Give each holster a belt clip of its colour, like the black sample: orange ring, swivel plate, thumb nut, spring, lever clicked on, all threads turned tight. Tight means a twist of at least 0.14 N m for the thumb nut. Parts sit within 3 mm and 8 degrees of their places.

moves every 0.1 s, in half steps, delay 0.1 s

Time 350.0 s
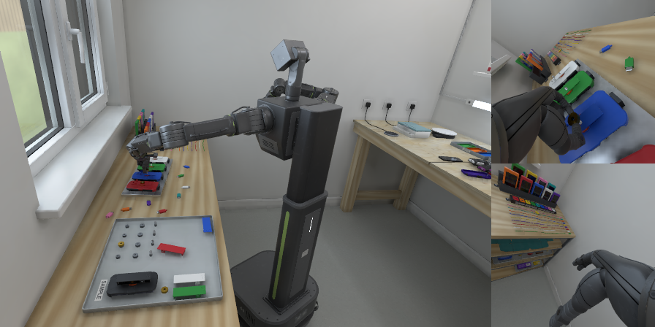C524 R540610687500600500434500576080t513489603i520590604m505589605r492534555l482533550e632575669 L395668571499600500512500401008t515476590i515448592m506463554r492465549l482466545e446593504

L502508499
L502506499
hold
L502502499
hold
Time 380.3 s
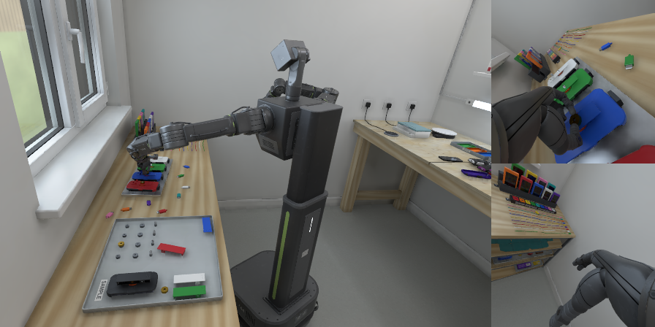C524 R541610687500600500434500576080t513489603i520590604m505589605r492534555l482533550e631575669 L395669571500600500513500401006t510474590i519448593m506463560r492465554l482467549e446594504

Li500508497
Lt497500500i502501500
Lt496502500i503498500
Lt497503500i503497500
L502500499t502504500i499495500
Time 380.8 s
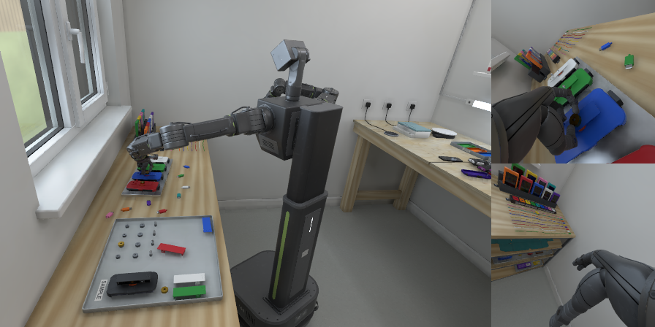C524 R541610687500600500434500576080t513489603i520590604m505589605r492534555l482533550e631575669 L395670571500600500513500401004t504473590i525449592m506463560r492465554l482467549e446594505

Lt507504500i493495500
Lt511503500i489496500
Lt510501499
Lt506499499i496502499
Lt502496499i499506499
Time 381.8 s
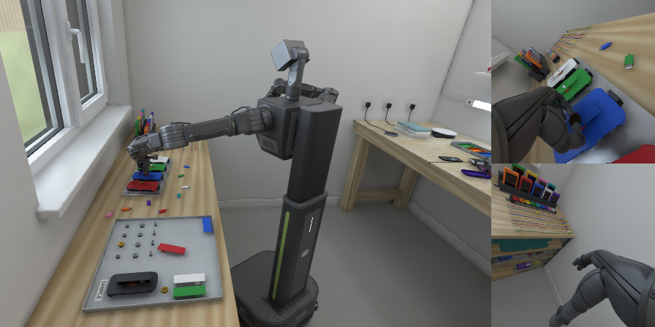C524 R541610687500600500434500576080t513489603i520590604m505589605r492534555l482533550e632575669 L395670571500600500513500401007t515475590i515447592m506463560r492465554l482467549e446594505

Lt496494498
Lt496493498i504508497
Lt496493498i503508497
Lt497492498i502508497
Li500508497
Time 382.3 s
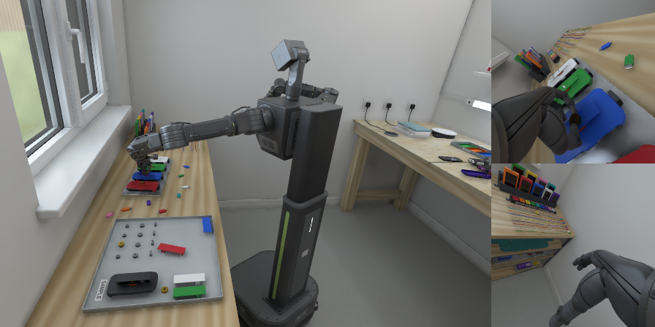C524 R541610687500600500434500576080t513489603i520590604m505589605r492534555l482533550e631575669 L395670571500600500513500401006t509474590i521448592m506463560r492465554l482467549e446594504

Lt497498500i501502500
Lt496501500i502499500
Lt496503500i503497500
Lt500503500i501496500
Lt506504500i496495500
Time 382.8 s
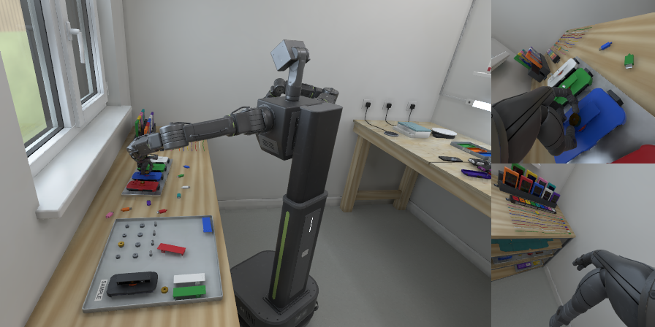C524 R540610687500600500434500576080t513489603i520590604m505589605r492534555l482533550e631575669 L395670571500600500513500401005t503473590i525449592m506463560r492465554l482467549e446594505

Lt510503500i490496500
Lt511503500i490497500
Lt507500499i494501499
Lt503497499i498505499
Lt501494498i501508498
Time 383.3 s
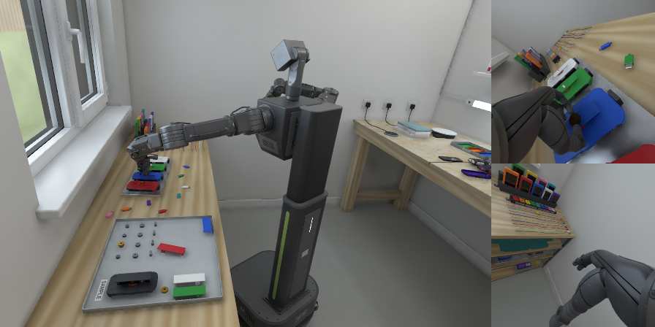C524 R540610687500600500434500576080t513489603i520590604m505589605r492534555l482533550e632575669 L395670571500600500513500401012t515478590i515443592m506463560r492465554l482467549e446594505

Lt500493498i501508498
Lt499494499
Lt498494499
Lt497494498i502506497
Lt496494498i503507497
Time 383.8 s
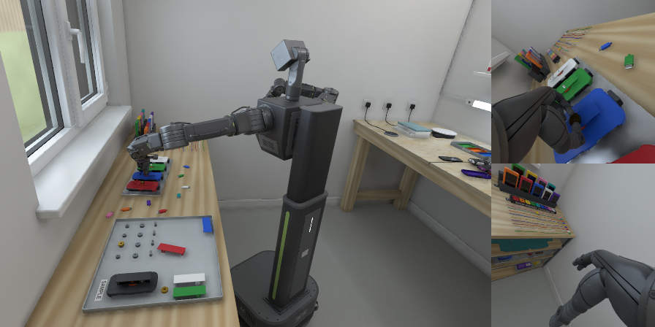C524 R541610687500600500434500576080t513489603i520590604m505589605r492534555l482533550e632575669 L395670571500600500513500401007t515475590i515447592m506463560r492465554l482467549e446594504

Lt496494498i504507497
Lt496493498i503508497
Lt497492498i502508497
Lt498492498i501508497
hold
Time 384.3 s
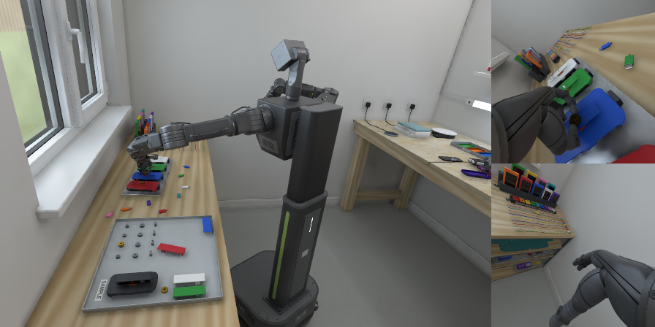C524 R541610687500600500434500576080t513489603i520590604m505589605r492534555l482533550e631575669 L395670571500600500513500401005t508473590i522449592m506463560r492465554l482467549e446594505

Lt496500500i502500500
Lt496502500i503497500
Lt498503500i502497500
Lt503504500i498496500
Lt508504500i492495500
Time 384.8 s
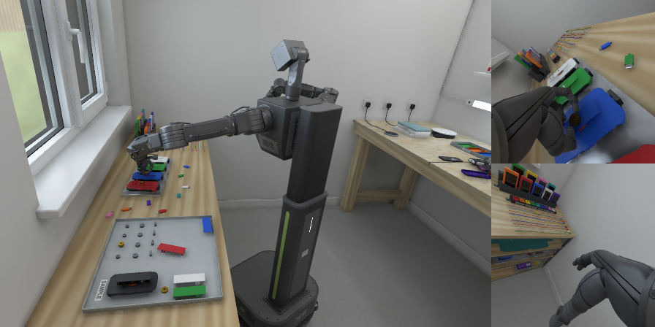C524 R540610687500600500434500576080t513489603i520590604m505589605r492534555l482533550e631575669 L395670571500600500513500401007t503474590i526447592m506463560r492465554l482467549e446594505

Lt511503500i489496500
Lt509501500i492499500
Lt505498499i496503499
Lt502495499i500507499
Lt500493498i501509498
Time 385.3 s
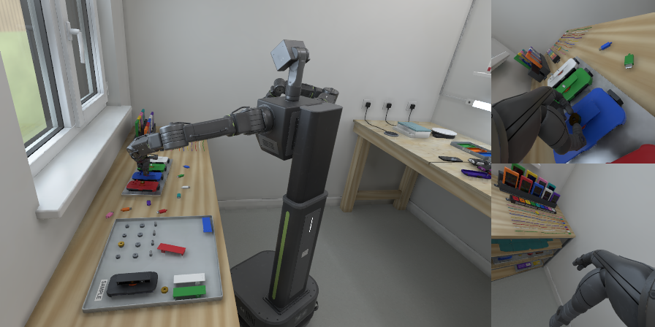C524 R540610687500600500434500576080t513489603i520590604m505589605r492534555l482533550e632575669 L395670571500600500513500401010t516476590i514445592m506463560r492465554l482467549e446594505

Lt498494499
hold
Lt497494498i502506497
Lt497494498i503507497
Lt497494498i504507497
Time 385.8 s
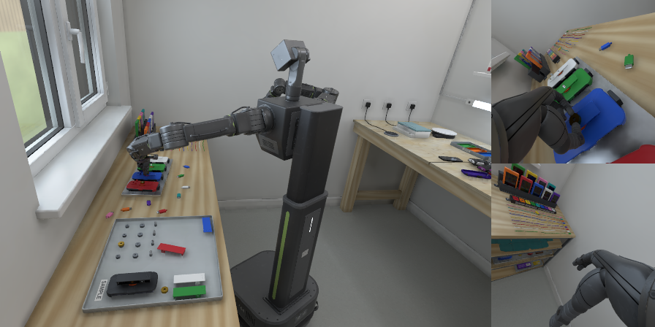C524 R541610687500600500434500576080t513489603i520590604m505589605r492534555l482533550e632575669 L395670571500600500513500401007t514474590i515447592m506463560r492465554l482467549e446594505

Lt496493498i503508497
Li502508497
Lt497492498i501508497
Li500508497
Lt496499499i502502499
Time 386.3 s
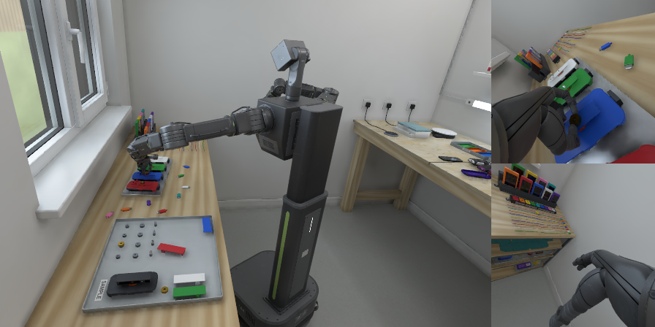C524 R541610687500600500434500576080t513489603i520590604m505589605r492534555l482533550e631575669 L395670571500600500513500401005t507473590i522449592m506463560r492465554l482467549e446594504

Lt495501499i503499499
Lt496503500i503497500
Lt501503500i500496500
Lt507504500i494495500
Lt511503500i490496500
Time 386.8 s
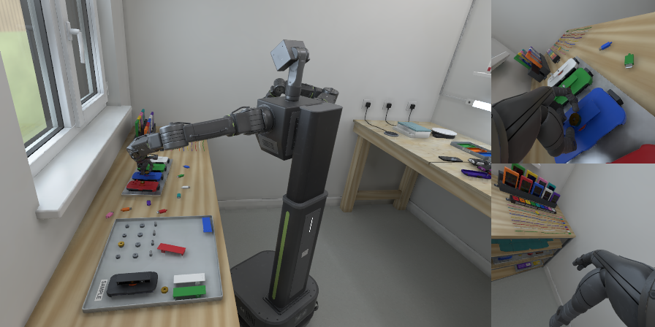C524 R540610687500600500434500576080t513489603i520590604m505589605r492534555l482533550e632575669 L395670571500600500513500401008t504475590i525446592m506463560r492465554l482467549e446594505

Lt511502500i491497500
Lt507499500i495501500
Lt503496499i499506499
Lt500493499i500509498
Lt498494499i501508498
